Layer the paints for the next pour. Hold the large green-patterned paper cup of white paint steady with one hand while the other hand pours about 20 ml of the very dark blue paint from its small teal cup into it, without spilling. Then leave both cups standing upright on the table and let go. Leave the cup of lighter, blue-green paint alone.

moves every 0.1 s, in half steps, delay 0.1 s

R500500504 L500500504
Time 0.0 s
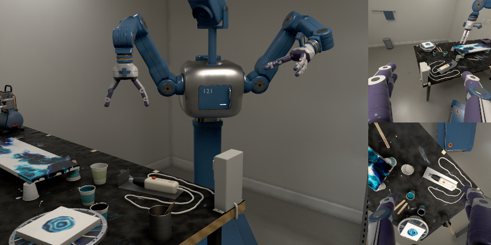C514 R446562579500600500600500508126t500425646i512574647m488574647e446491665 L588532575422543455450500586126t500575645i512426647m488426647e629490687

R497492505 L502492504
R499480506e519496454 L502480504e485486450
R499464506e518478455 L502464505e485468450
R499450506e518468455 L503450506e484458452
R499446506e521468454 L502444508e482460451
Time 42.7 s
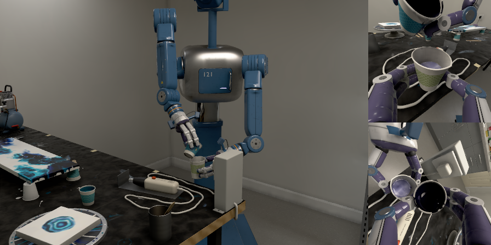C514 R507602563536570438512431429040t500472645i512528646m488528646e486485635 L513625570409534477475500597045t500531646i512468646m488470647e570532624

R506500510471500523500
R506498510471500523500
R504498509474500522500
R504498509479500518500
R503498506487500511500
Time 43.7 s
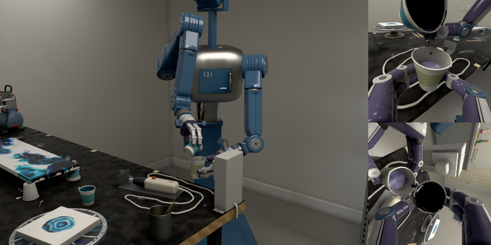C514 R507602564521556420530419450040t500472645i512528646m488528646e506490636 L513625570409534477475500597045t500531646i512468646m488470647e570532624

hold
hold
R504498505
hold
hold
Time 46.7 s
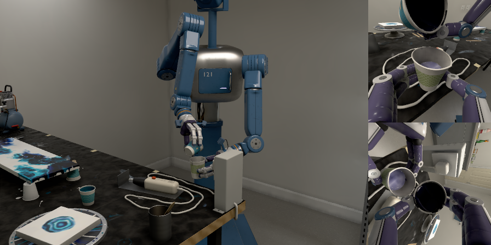C514 R508602565521557420530419450040t500472645i512528646m488528646e507490637 L513625570409534477475500597045t500531646i512468646m488470647e570532624

hold
hold
hold
hold
hold
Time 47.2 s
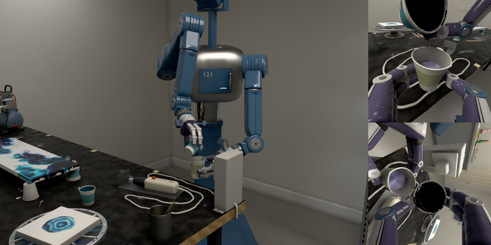C514 R508602565521557420530419450040t500472645i512528646m488528646e507490637 L513625570409534477475500597045t500531646i512468646m488470647e570532624

hold
hold
hold
hold
hold
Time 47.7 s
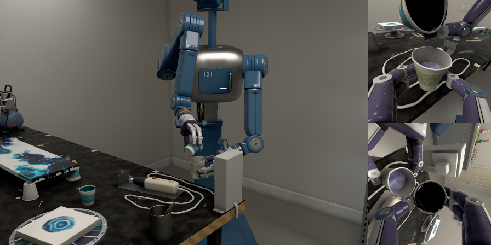C514 R508602565521557420530419450040t500472645i512528646m488528646e507490637 L513625570409534477475500597045t500531646i512468646m488470647e570532624

hold
hold
hold
hold
R500498504501500498500
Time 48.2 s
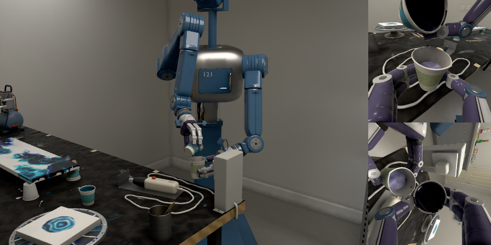C514 R508602565521557420530419450040t500472645i512528646m488528646e507490637 L513625570409534477475500597045t500531646i512468646m488470647e570532624

R501498503506500494500
R499498502513500489500
R498500499521500484500
R497500498526500478500
R497498498528500475500
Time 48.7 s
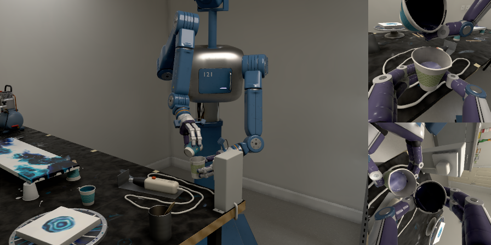C514 R507602564526563427522422441040t500472645i512528646m488528646e496487635 L513625570409534477475500597045t500531646i512468646m488470647e570532624

R497496498531500474500
R496494500532498472500
R495492502531498474500
R494492503530500476500
R496492502529500477500
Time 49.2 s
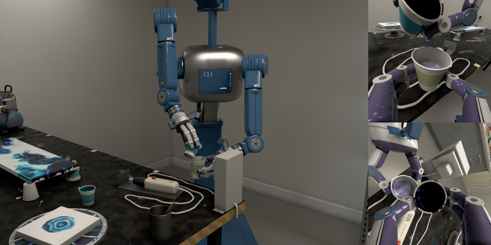C514 R507602563542572445506438422040t500472645i512528646m488528646e476485635 L513625570409534477475500597045t500531646i512468646m488470647e570532624

R496492502525500480500
R498494503518500485500
R499498506512500491500
R501498507506498494500
hold
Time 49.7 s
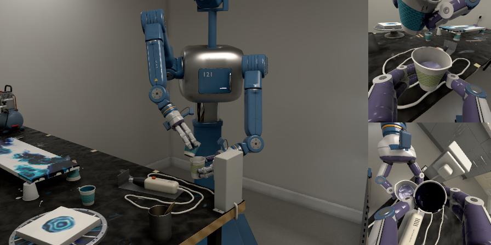C514 R506600563552574458498452412040t500472645i512528646m488528646e468487634 L513625570409534477475500597045t500531646i512468646m488470647e570532624

R502500505
hold
hold
hold
hold
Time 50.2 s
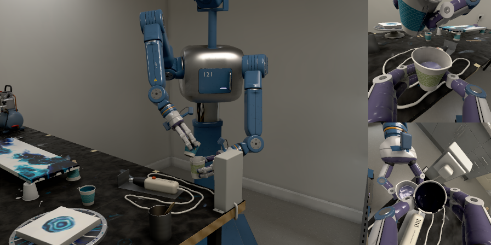C514 R506600563553574459498452412040t500472645i512528646m488528646e468487634 L513625570409534477475500597045t500531646i512468646m488470647e570532624

hold
hold
hold
hold
hold
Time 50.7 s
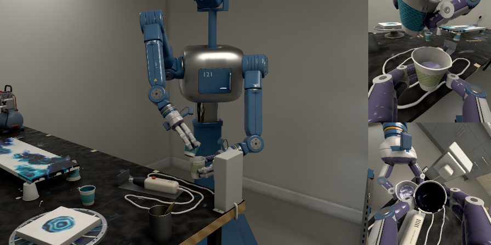C514 R506600563553574459498452412040t500472645i512528646m488528646e468487634 L513625570409534477475500597045t500531646i512468646m488470647e570532624

hold
hold
hold
hold
hold
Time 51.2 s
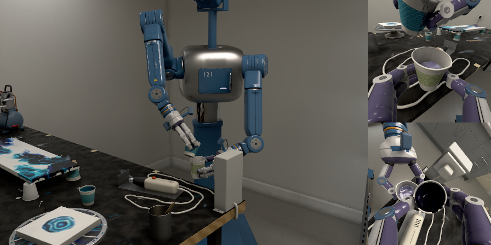C514 R506600563553574459498452412040t500472645i512528646m488528646e468487634 L513625570409534477475500597045t500531646i512468646m488470647e570532624

hold
hold
hold
hold
hold
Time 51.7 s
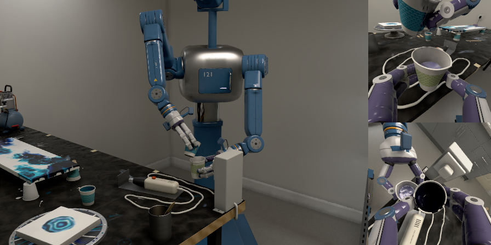C514 R506600563553574459498452412040t500472645i512528646m488528646e468487634 L513625570409534477475500597045t500531646i512468646m488470647e570532624

hold
hold
hold
hold
hold
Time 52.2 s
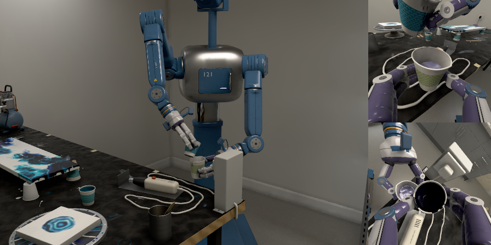C514 R506600563553574459498452412040t500472645i512528646m488528646e468487634 L513625570409534477475500597045t500531646i512468646m488470647e570532624

hold
hold
hold
hold
hold
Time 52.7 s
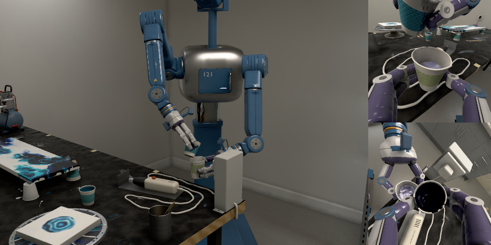C514 R506600563553574459498452412040t500472645i512528646m488528646e468487634 L513625570409534477475500597045t500531646i512468646m488470647e570532624

hold
hold
hold
hold
hold
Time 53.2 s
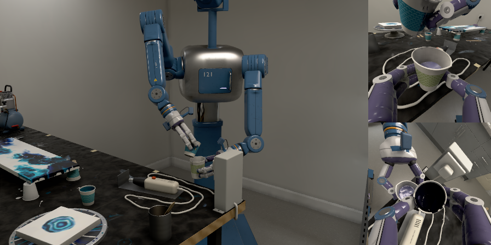C514 R506600563553574459498452412040t500472645i512528646m488528646e468487634 L513625570409534477475500597045t500531646i512468646m488470647e570532624

hold
hold
hold
R500498504500502500500
R491498500501502498500
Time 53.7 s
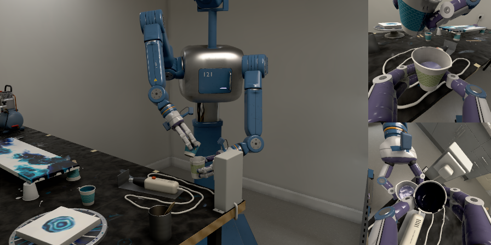C514 R506600563553574459498452412040t500472645i512528646m488528646e468487634 L513625570409534477475500597045t500531646i512468646m488470647e570532624

R482498492502504497500
R465500480505508491500
R450500470506512485500
R440500464509520480500
R437502462508524477500
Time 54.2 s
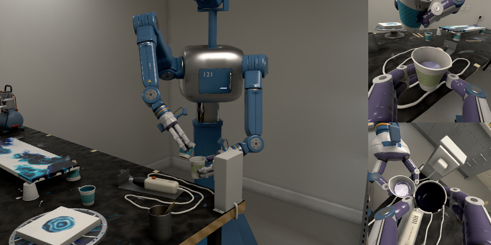C514 R498600557556571458489456411040t500472645i512528646m488528646e456492633 L513625570409534477475500597045t500531646i512468646m488470647e570532624

R439502461508528477500
R442502465508530477500
R445504467508532477500
R445506467508532477500
R445510467510532478500
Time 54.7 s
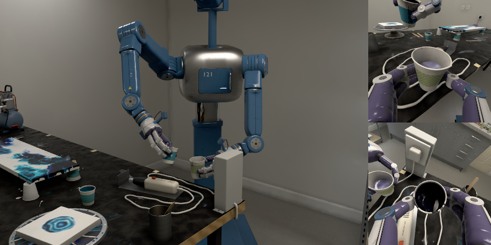C514 R483601546559563449458470414040t500472645i512528646m488528646e445501631 L513625570409534477475500597045t500531646i512468646m488470647e570532624

R444512466511534481500
R444516466511534481500
R445518467512534484500
R445520467512534484500
R444522466512534486500
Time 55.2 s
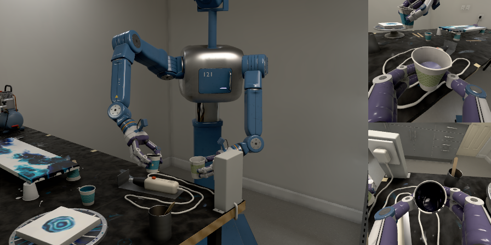C514 R469606535553559439431489429040t500472645i512528646m488528646e441510629 L513625570409534477475500597045t500531646i512468646m488470647e570532624

R443528468511536488500
R440532464508538491500
R440536464503538495500
R439540461501540498500
R439542461500540500500
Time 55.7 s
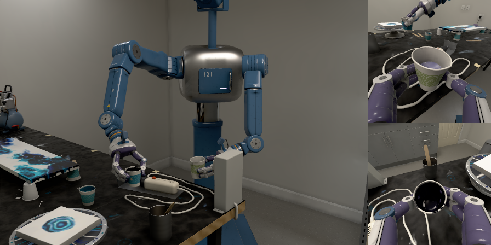C514 R453614524538559429411501454040t500472645i512528646m488528646e443521624 L513625570409534477475500597045t500531646i512468646m488470647e570532624

R440544464501540503500
R443546468501540503500
R448544470499538502500
R455542477499534502500
R463538484502528501500
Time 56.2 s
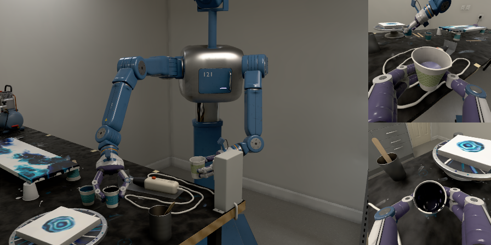C514 R437627512513560421401502485040t500472645i512528646m488528646e448537619 L513625570409534477475500597045t500531646i512468646m488470647e570532624

R475532495502522501500
R487524507499514502500
R497514517499508502500
R505506524t500504499m500497500
Rt500501500i500499500m500499500
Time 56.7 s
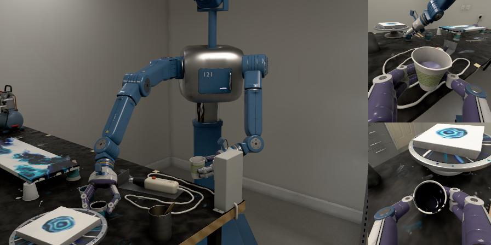C514 R431635507502561421400502499040t500472645i512528646m488528646e451549619 L513625570409534477475500597045t500531646i512468646m488470647e570532624

R509494528t500499500i500501500m500501500
Rt500497500i500503500m500503500
Rt500495500i500506500m500505500
Rt500488500i500511500m500511500
Rt500490500i500508500m500508500
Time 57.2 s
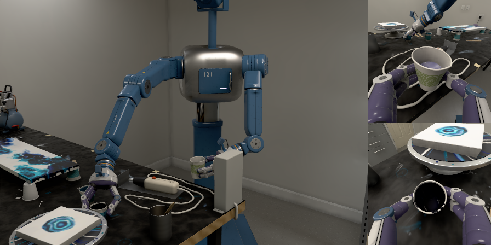C514 R431635507501561421400502499047t500468646i512532646m488532646e451549619 L513625570409534477475500597045t500531646i512468646m488470647e570532624

Rt500494500
Ri500502500
hold
hold
hold
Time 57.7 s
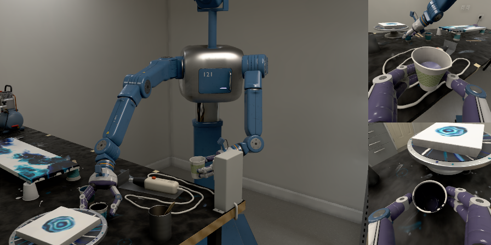C514 R431635507501561421400502499062t500460646i512539646m488539646e451549619 L513625570409534477475500597045t500531646i512468646m488470647e570532624

hold
hold
hold
R507488532
R508482539
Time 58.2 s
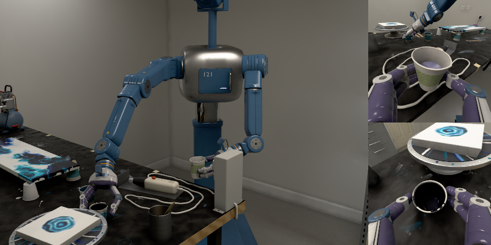C514 R431635507501561421400502499062t500460646i512539646m488539646e451548619 L513625570409534477475500597045t500531646i512468646m488470647e570532624

R508472551497500501500
R510462563t500494500i500506500m500506500
R516452573t500485500i500515500m500515500
R528448580499496502500
R548448582503492502500
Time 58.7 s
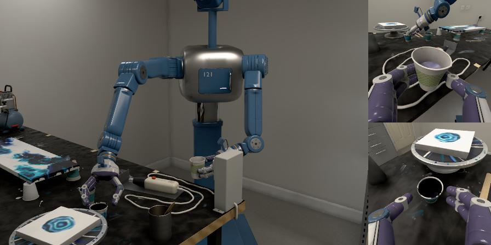C514 R432627518501560420400501500079t500451646i512547647m488547647e445527621 L513626570409534477476500597045t500531646i512468646m488470647e570532624

R562450577506488501500
R575452575506486501500
R580454575506486501500
R584456575506486501500
R584458575506484501500
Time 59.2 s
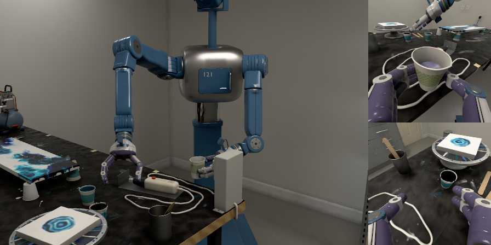C514 R450616536507563423400499490091t500445646i512553646m488553646e442507629 L513625570409534477476500597045t500531646i512468646m488470647e570532624

R584462575507484499500
R586466576507484499500
R585470573508484502500
R587472574508484502500
R587478574507484499500
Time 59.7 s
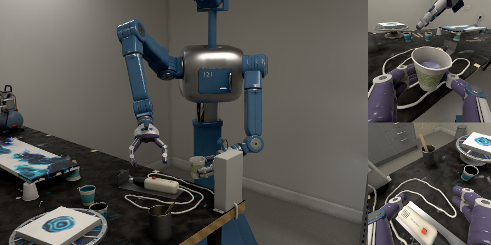C514 R472608554515568429403498477091t500445646i512553646m488553646e451493634 L513625570409534477476500597045t500531646i512468646m488470647e570532624

R588482575507484499500
R588486575507484499500
R588490572507484499500
R582492570507484499500
R573494562506486501500
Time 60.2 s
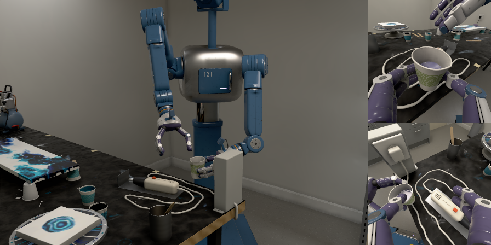C514 R495604573523573436406499465091t500445646i512553646m488553646e479482637 L513625570409534477476500597045t500531646i512468646m488470647e570532624

R558496549504490500500
R542498535504492498500
R523500520
hold
R502500504
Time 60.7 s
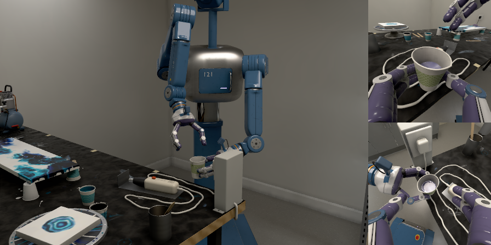C514 R505604582527575439409500459091t500445646i512553646m488553646e498481642 L513625570409534477475500597045t500531646i512468646m488470647e570532624

hold
hold
hold
hold
hold
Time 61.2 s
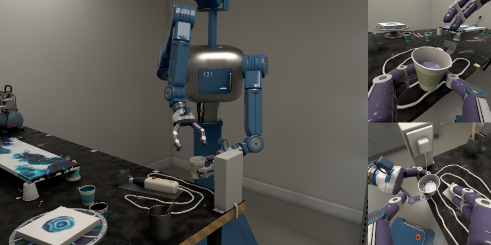C514 R506604582527575440409500459091t500445646i512553646m488553646e498481642 L513625570409534477475500597045t500531646i512468646m488470647e570532624

hold
hold
hold
R504506500
R508514493
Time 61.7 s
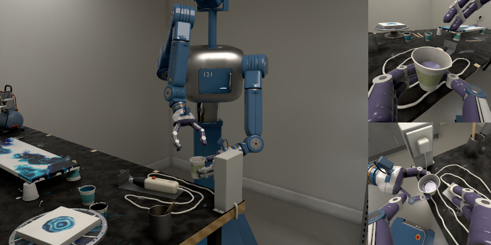C514 R506604582527575440409500459091t500445646i512553646m488553646e498482641 L513625570409534477475500597045t500531646i512468646m488470647e570532624

R514524483500498500500
R517534473
R519542470
R519544470
R517538473
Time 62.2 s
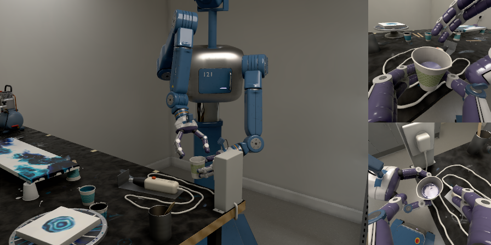C514 R509611576528575440409500458091t500445646i512553646m488553646e501488636 L513625570409534477475500597045t500531646i512468646m488470647e570532624

R514530480t500509500i500494500m500494500
R510520487t500515500i500488500m500488500
R506512494i500488500m500487500
R503504499t500507500i500488500m500488500
Ri500488500m500488500
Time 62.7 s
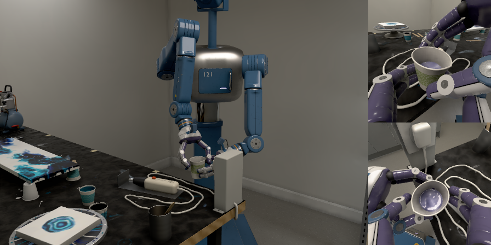C514 R512619570528575440409500458067t500458646i512543646m488542646e502496630 L513625570409534477475500597045t500531646i512468646m488470647e570532624

R502498504t500502500i500488500m500488500
Rt500500499i500495500m500495500
Rt500504500i500501500m500501500
Rt500505500i500502500m500502500
hold
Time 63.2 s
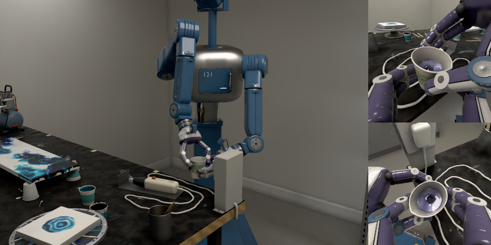C514 R512619570528575440409500458057t500461645i512534647m488535647e502496630 L513625570409534477475500597045t500531646i512468646m488470647e570532624

Rt500505500
Rt500505500
Rt500501500
Rt500503499i500496499m500496499
Rt500504499i500495499m500495499
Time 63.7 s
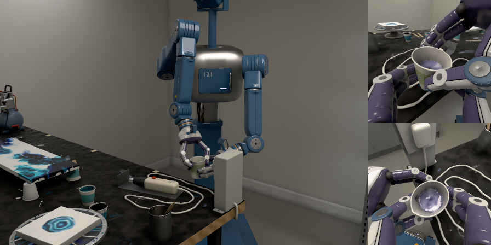C514 R512619570528575440409500458053t500465646i512536647m488536647e502496630 L513625570409534477475500597045t500531646i512468646m488470647e570532624

Rt500505499i500495499
hold
Ri500496500m500496500
hold
Rm500496500
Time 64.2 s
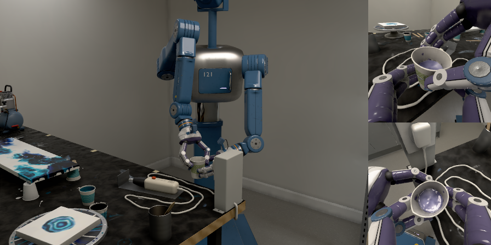C514 R512619570528575440409500458051t500466645i512534646m488534646e502496630 L513625570409534477475500597045t500531646i512468646m488470647e570532624

hold
hold
hold
hold
Lt500495499
